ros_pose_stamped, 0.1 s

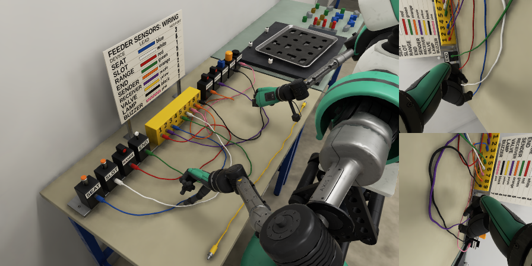R 384 -216 73, 41 -61 -68, 77 63 -10, 13, tips 15 27 124, 15 67 126, 7 43 74, -10 40 66, -21 39 60. L 382 352 73, 42 58 -70, -76 64 7, 14, tips 16 -26 124, 15 -67 125, 6 -43 74, -10 -41 66, -21 -39 60. Base. Camera 55 764 840, 40 -61 -69, -84 -55 -1
right_pose: {position: {x: 0.3837, y: -0.2157, z: 0.0732}, orientation: {x: 0.372, y: 0.838, z: -0.212, w: 0.339}}
right_gripper: {position: 0.0126}
right_thumb: {thumb_x: 0.0146, thumb_y: 0.0274, thumb_z: 0.1245}
right_index: {index_x: 0.0151, index_y: 0.0669, index_z: 0.1256}
right_middle: {middle_x: 0.0065, middle_y: 0.0431, middle_z: 0.0740}
right_ring: {ring_x: -0.0097, ring_y: 0.0402, ring_z: 0.0657}
right_little: {little_x: -0.0213, little_y: 0.0390, little_z: 0.0596}
left_pose: {position: {x: 0.3825, y: 0.3520, z: 0.0731}, orientation: {x: -0.378, y: 0.841, z: 0.192, w: 0.336}}
left_gripper: {position: 0.0138}
left_thumb: {thumb_x: 0.0156, thumb_y: -0.0265, thumb_z: 0.1239}
left_index: {index_x: 0.0152, index_y: -0.0671, index_z: 0.1255}
left_middle: {middle_x: 0.0063, middle_y: -0.0435, middle_z: 0.0742}
left_ring: {ring_x: -0.0099, ring_y: -0.0405, ring_z: 0.0663}
left_little: {little_x: -0.0211, little_y: -0.0389, little_z: 0.0598}
base: {forward: 0.0000, left: 0.0000, turn_left: 0.000}

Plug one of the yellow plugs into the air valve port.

right_pose: {position: {x: 0.3499, y: -0.2624, z: 0.0678}, orientation: {x: 0.439, y: 0.803, z: -0.231, w: 0.330}}
right_gripper: {position: 0.0123}
right_thumb: {thumb_x: 0.0148, thumb_y: 0.0272, thumb_z: 0.1245}
right_index: {index_x: 0.0146, index_y: 0.0664, index_z: 0.1259}
right_middle: {middle_x: 0.0063, middle_y: 0.0431, middle_z: 0.0738}
right_ring: {ring_x: -0.0097, ring_y: 0.0396, ring_z: 0.0657}
right_little: {little_x: -0.0211, little_y: 0.0389, little_z: 0.0596}
left_pose: {position: {x: 0.3475, y: 0.3701, z: 0.0680}, orientation: {x: -0.445, y: 0.808, z: 0.211, w: 0.325}}
left_thumb: {thumb_x: 0.0158, thumb_y: -0.0268, thumb_z: 0.1239}
left_index: {index_x: 0.0149, index_y: -0.0672, index_z: 0.1254}
left_middle: {middle_x: 0.0062, middle_y: -0.0432, middle_z: 0.0741}
left_ring: {ring_x: -0.0099, ring_y: -0.0406, ring_z: 0.0658}
left_little: {little_x: -0.0208, little_y: -0.0388, little_z: 0.0599}
base: {forward: 0.0001, left: 0.0000, turn_left: 0.000}
